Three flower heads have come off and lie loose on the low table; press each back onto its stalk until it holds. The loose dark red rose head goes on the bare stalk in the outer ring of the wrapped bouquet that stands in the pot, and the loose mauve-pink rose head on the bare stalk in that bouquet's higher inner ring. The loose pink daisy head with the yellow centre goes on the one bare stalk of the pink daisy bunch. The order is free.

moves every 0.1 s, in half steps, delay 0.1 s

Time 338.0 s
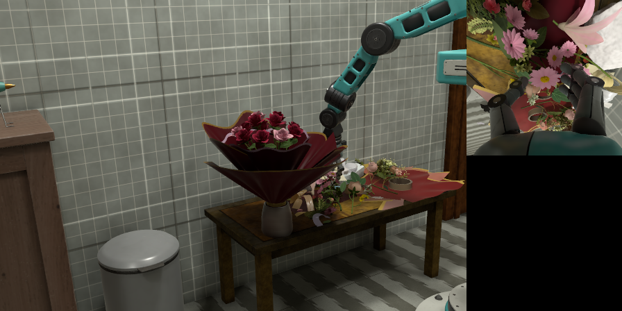C515 R583623646506598521463483591049t500468622i519530623m500531623r481530623

hold
Rt500508499i500496500m500493500r500496500
Rt500507499i500496500m500491499r500496500
Ri500496499
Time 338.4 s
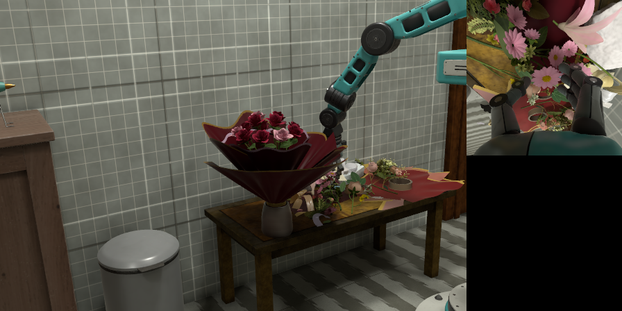C515 R583623646506598521463483591045t500472621i519527623m500532624r481527623

Rt500505500m500493499
Rt500503500i500499500m500494499r500499500
Rt500502500m500495499r500501500
Ri500501501m500496500
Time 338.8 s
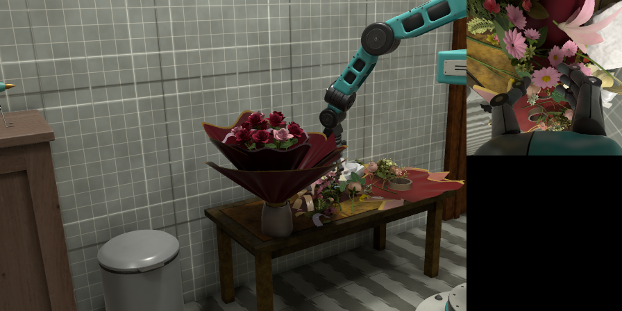C515 R583623646506598521463483591043t500472622i519526623m500530623r481524623

Rt500501500i500501500r500502500
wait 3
Rt500501500r500501500
Rm500497500
hold
R500494500
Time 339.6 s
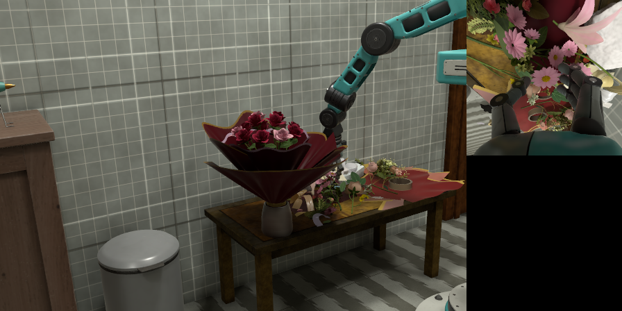C515 R583623646506598521463483591044t500471622i519527623m500530624r481526623

R500484500
R500478500498496501500t500500499
R500478500497492503500t500499500i500501500r500501500
R498480499499488504500m500500499
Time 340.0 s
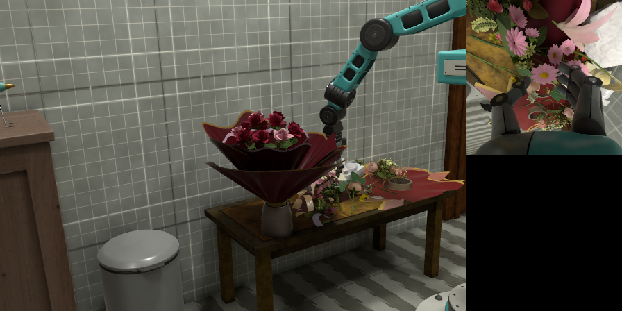C515 R583620646505598520462483591041t500472622i519527623m500528624r481527623

R496482499499486504500
R497486497496484505500
R496490499496482505500
R498496499498484506500
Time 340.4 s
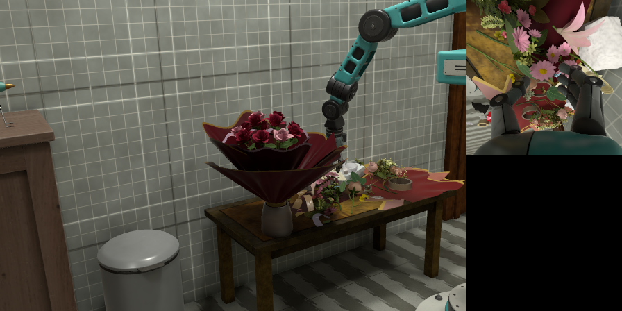C515 R582616645499598519453483587041t500471622i519528623m500527623r481527623

R498498499498488506500
R498500499499492502500
hold
R501500498
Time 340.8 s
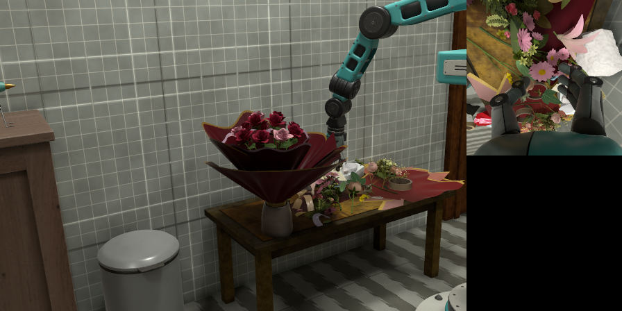C515 R582615645495598517446482582041t500471622i519528623m500527623r481527623

hold
R500500500
hold
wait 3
R501502502496514501500t500499500m500501500r500501500
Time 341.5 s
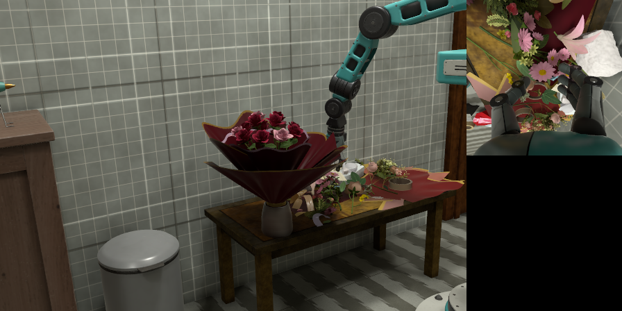C515 R582615645495598517445482582041t500471622i519528623m500527623r481527623

R501504502494528500500t500496500i500504500m500504500r500504500
R501508504492538500500t500493500i500506500m500507500r500507500
R501510504490542499500t500494500i500506500r500506500
R501512502490542499500
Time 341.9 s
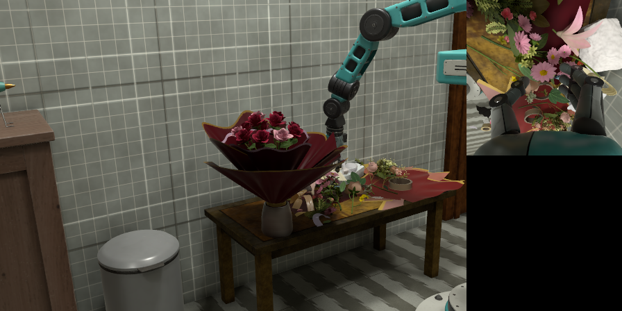C515 R582616645497599514461486591046t500469622i519530623m500530623r481530623

R501512502492538498500
R501514502494524498500
R501514502496512501500
R502516501
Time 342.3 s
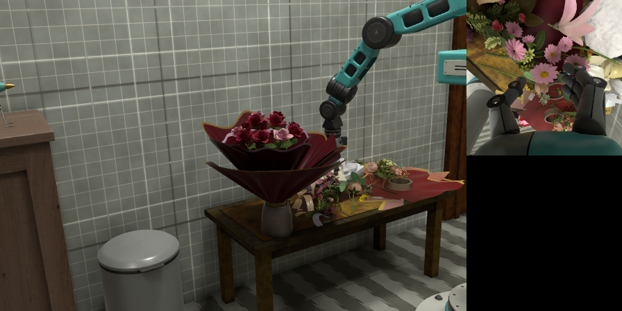C515 R582619646502600508487492599054t500465622i519534623m500534623r481534623

R499516502
R499514502
R500512500
hold
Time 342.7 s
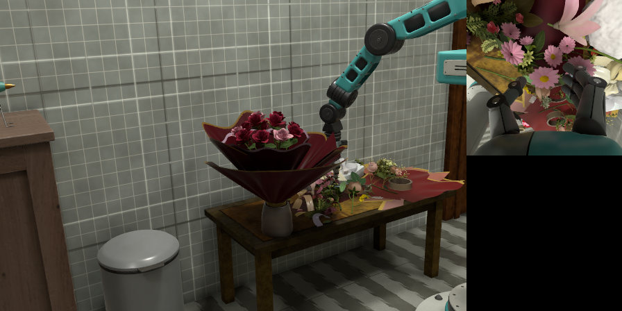C515 R583622646501600507489493599054t500465622i519534623m500534623r481534623

R500502500
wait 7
Rt500501500i500499500m500499500r500499500
Rt500505500i500495500m500495500r500495500
hold
R500502500t500505500i500495500m500495500r500495500
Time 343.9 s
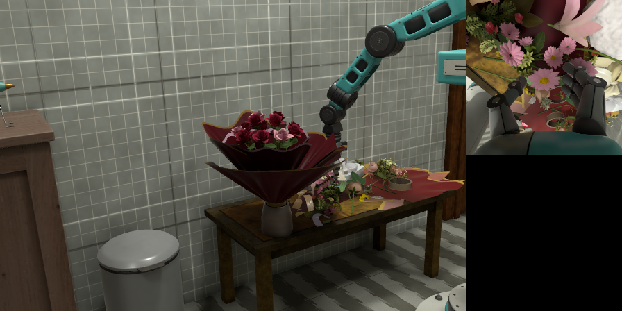C515 R582623646501600507489493599053t500466622i519533623m500533623r481533623

Rt500505500i500496500m500495500r500496500
Rt500503499i500499500m500498500r500499500
Rt500506499i500498500m500497500r500498500
Rt500508499i500498500m500496500r500498500
